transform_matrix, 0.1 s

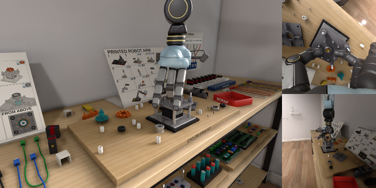R 490 313 109, 0 0 -100, -58 81 0, 28, tips 0 -27 158, 30 124 157, 0 24 160, -30 124 157. Camera 73 726 293, 80 -53 -29, -55 -83 -1
matrix: -0.814 -0.581 -0.003 0.490 -0.581 0.814 -0.002 0.313 0.003 0.000 -1.000 0.109; gripper: 0.028; thumb: 0.000 -0.027 0.158; index: 0.030 0.124 0.157; middle: 0.000 0.024 0.160; ring: -0.030 0.124 0.157

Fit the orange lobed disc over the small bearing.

matrix: -0.814 -0.581 -0.003 0.490 -0.581 0.814 -0.002 0.313 0.004 0.000 -1.000 0.114; gripper: 0.031; thumb: 0.000 -0.030 0.157; middle: 0.000 0.027 0.160
